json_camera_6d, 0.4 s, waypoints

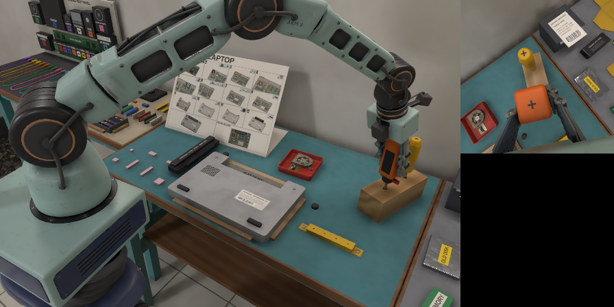R 411 25 941, 30 67 68, 55 46 -70, 41. Base. Camera 709, -2 -83 -56
{"arm": {"position": [0.411, 0.025, 0.941], "rotation": [0.779, -0.585, 0.226, 0.548, 0.461, -0.697], "gripper": 0.041}, "base": [0.000, 0.000, 0.000]}

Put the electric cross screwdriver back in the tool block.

{"arm": {"position": [0.411, 0.027, 0.942], "rotation": [0.779, -0.585, 0.226, 0.549, 0.461, -0.697], "gripper": 0.074}, "base": [0.000, 0.000, 0.000]}
